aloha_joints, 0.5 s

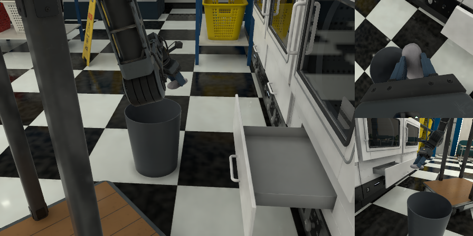R joints -103 -17 53 107 -14 -72 -129, 714 209 515, 59 6 -81, 8 -100 -1, 38. Torso joints 205. Camera -76 -755 1030, 55 68 -49, 77 -64 -2
[-1.806, -0.294, 0.931, 1.868, -0.240, -1.260, -2.247, 0.41, 0.205]

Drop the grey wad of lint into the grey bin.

[-1.867, -0.004, 1.028, 1.720, -0.334, -1.159, -2.554, 0.40, 0.205]
